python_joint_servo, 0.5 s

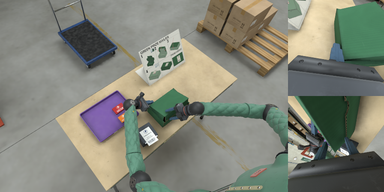R joints 24 45 -46 120 -146 54 138, 703 -128 122, 58 46 -67, -76 1 -65, 56. L joints 46 11 -50 61 -83 69 -78, 876 -124 69, -16 -85 -50, -98 18 0, 0. Torso joints 794. Base. Camera 335 470 1393, 39 -37 -84, -65 -76 3
right.servo_j([0.424, 0.786, -0.806, 2.097, -2.540, 0.935, 2.403])
right.gripper.move(0.056)
left.servo_j([0.809, 0.191, -0.866, 1.068, -1.441, 1.208, -1.363])
left.gripper.move(0.000)
torso.move(0.794)
base.move(0.000, 0.000, 0.000)

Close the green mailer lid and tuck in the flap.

right.servo_j([0.444, 0.792, -0.838, 2.076, -2.420, 0.999, 2.406])
right.gripper.move(0.070)
left.servo_j([0.758, 0.365, -0.839, 1.364, -1.479, 1.158, -1.297])
left.gripper.move(0.021)
